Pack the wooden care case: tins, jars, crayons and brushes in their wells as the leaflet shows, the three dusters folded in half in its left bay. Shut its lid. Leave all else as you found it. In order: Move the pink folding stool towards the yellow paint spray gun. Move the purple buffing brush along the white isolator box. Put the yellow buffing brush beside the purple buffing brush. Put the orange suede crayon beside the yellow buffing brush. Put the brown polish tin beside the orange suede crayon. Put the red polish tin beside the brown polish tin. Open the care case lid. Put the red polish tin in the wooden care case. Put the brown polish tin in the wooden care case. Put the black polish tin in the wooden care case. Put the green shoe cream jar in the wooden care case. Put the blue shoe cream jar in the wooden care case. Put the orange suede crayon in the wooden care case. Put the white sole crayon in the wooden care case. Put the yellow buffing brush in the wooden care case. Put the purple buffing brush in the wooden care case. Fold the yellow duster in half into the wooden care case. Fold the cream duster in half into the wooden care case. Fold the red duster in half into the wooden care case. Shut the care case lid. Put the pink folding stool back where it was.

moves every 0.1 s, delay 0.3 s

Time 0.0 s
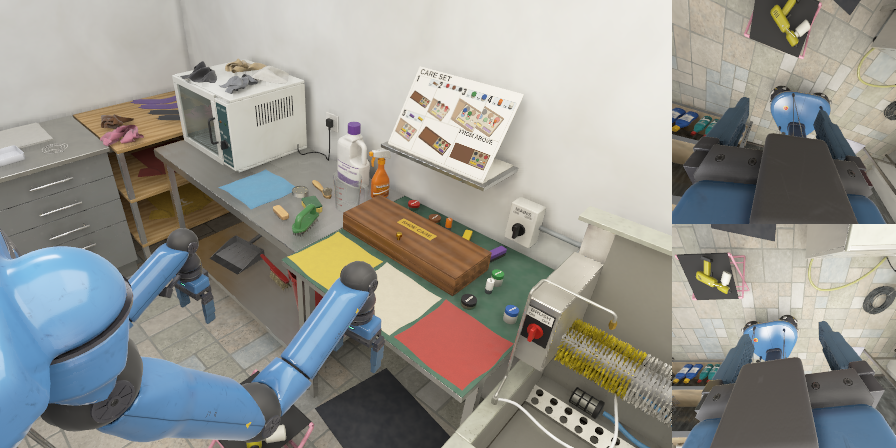C534 R513716438500600500581500441094e465683379 L406733491500600500581500441094e363694427

hold
R499500499500497500500
R498501499499493500500
R496503499498489500500
R496503498498486499500
R495504498498484499500
R495504498498484499500
R496504497498484500500
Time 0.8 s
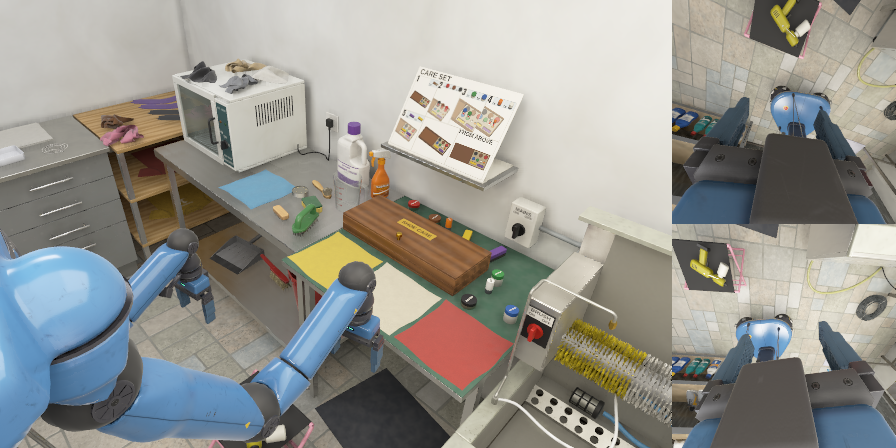C534 R512717438500600498587499452094e465683379 L406733491500600500581500441094e363694427

R496503497498484500500
R495503498498484499500
R495503498498484499500
R495503498498484500500
R495503497498484500500
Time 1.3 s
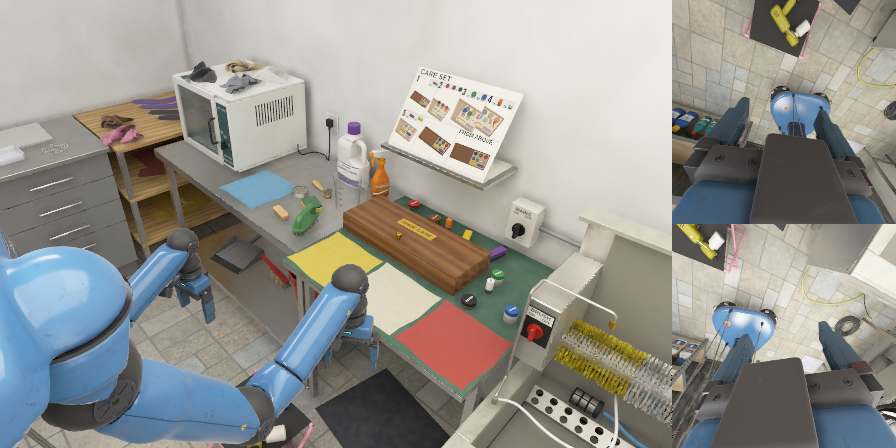C534 R509719436503600495599496484094e462684378 L406733491500600500581500441094e363694427

R495503497498484499500
R495503498498484499500
R495503498498484500500
R496504497498484500500
R496504497498484499500
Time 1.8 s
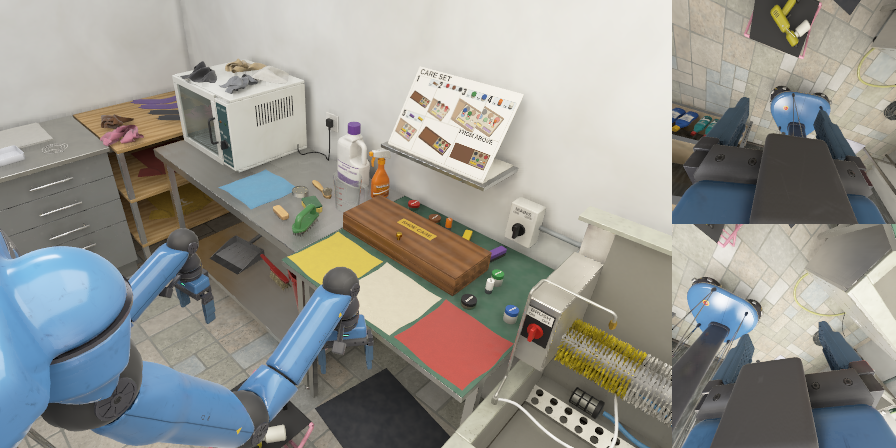C534 R507721435506600492599495512094e460686377 L406733491500600500581500441094e363694427

R495503498498484499500
R495503498498483500500
R496503498497483500500
R496503498497484499500
R495504498498484499500
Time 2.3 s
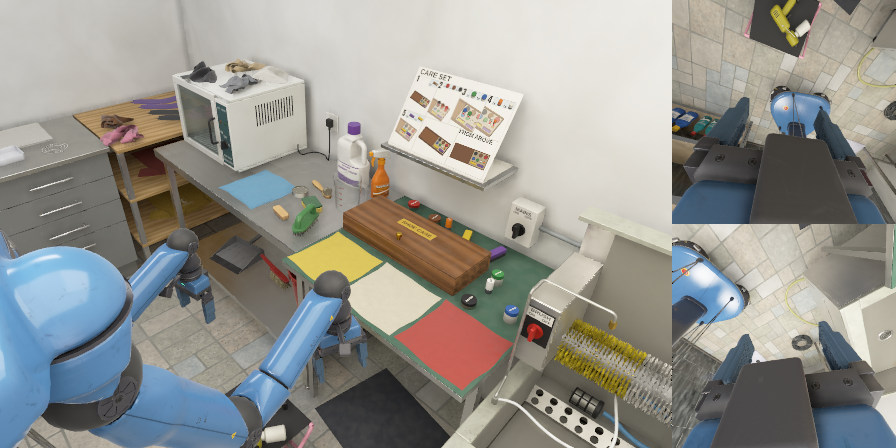C534 R504723434509599491591495542094e457687375 L406733491500600500581500441094e363694427

R495504498498484500500
R496503498498484500500
R496503498498484499500
R495503499498484499500
R495503499498485500500
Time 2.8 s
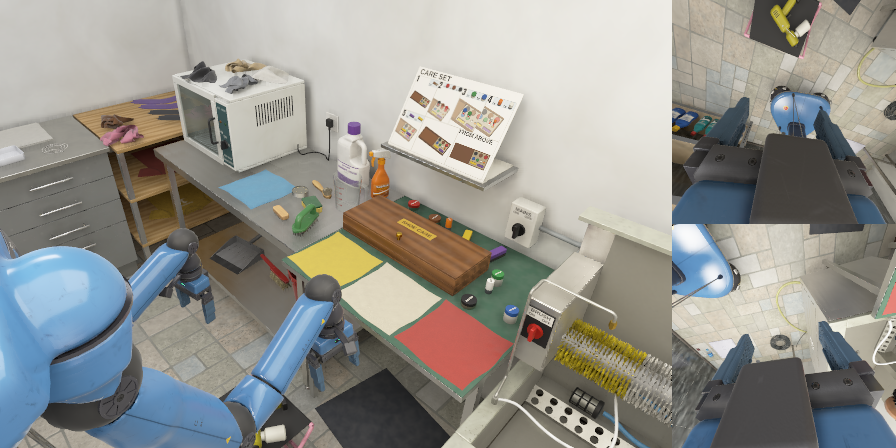C534 R502725433513599490573497568094e454689373 L406733491500600500581500441094e363694427

R496503498498486500500
R497503498499489500500
R498502499499491500500
R499501500500494500500
R499500500
